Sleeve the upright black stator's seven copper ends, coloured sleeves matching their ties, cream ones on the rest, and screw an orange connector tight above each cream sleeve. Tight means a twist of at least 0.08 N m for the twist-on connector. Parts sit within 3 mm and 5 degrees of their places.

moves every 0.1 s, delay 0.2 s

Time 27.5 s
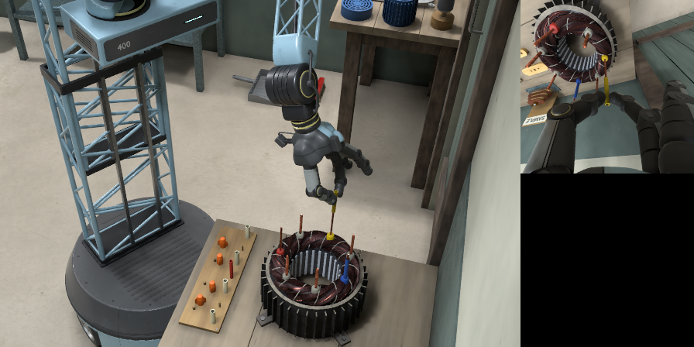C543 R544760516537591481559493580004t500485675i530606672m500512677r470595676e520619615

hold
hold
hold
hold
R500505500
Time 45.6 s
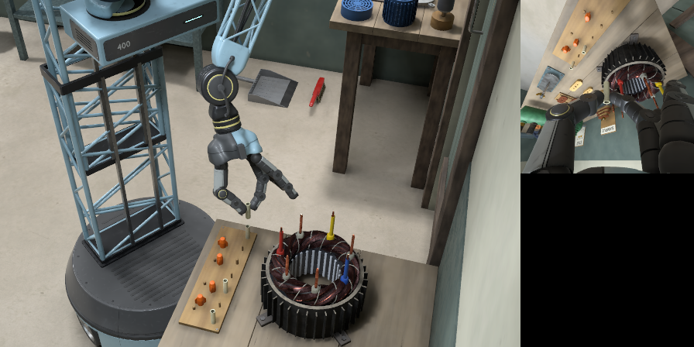C543 R498763513522589461592495540006t500483676i530605672m500513678r470600675e511609605

R539493461500506500500
R537498463500506500500
R534500465500505500500e492504472
R531502468499505499500
R529503472499504499500e517524496
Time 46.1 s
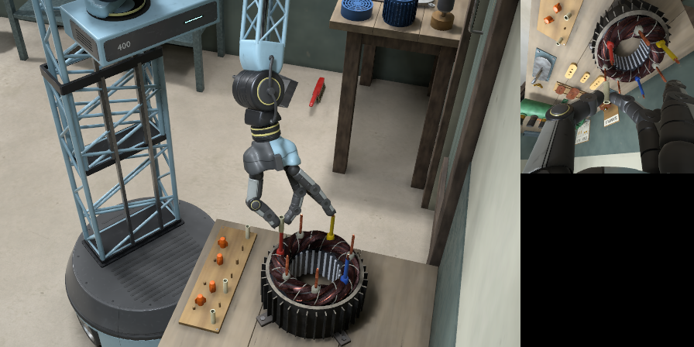C543 R518758493517590459595495529006t500483676i530605672m500513678r470600675e502604590

R527504476500503500500e524529504
R523506479500503500500
R517508483
R509511490
R503509496
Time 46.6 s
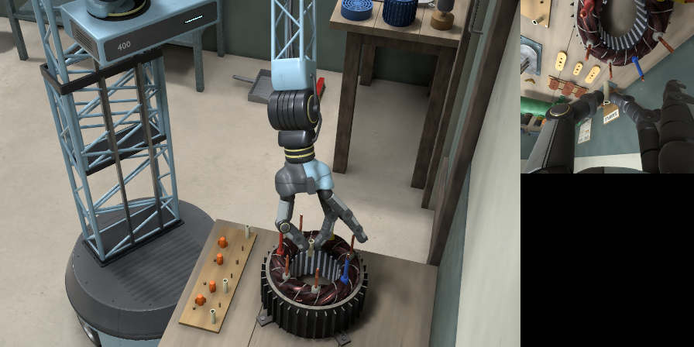C543 R532761479514589458597495523006t500483676i530605672m500513678r470600675e512618590

R501506500
R500502500
hold
hold
hold
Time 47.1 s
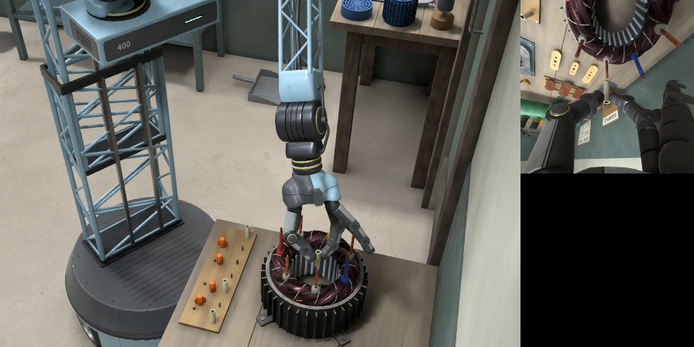C543 R533764478515589457597495523006t500483676i530605672m500513678r470600675e512620588

R500501500
R501503501
R501505501
R501506501
R500506501499501501500
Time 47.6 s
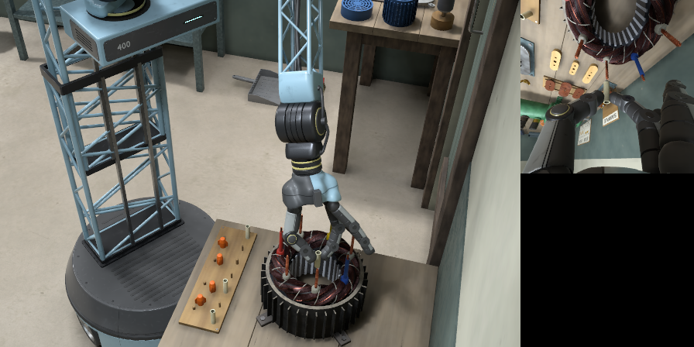C543 R533765478515589457597495523006t500483676i530605672m500513678r470600675e513620588

R500505501
R501504501500500500500m500489496
R500504499
R499504499
hold
